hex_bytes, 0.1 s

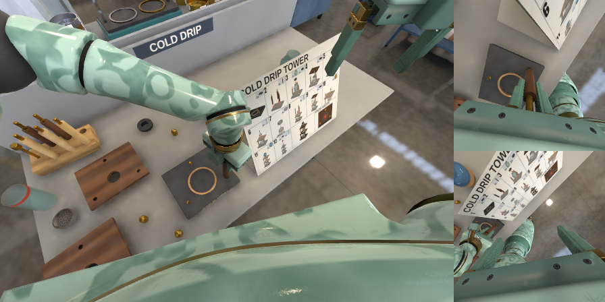R 234 193 262, 0 100 0, 100 0 7, 110. L -2 447 194, 0 100 -1, 73 0 -68, 21. Base. Camera 1293, 0 89 46, 100 0 0

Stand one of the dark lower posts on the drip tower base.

8008008008008008000008008008007FF800772AC0800800800
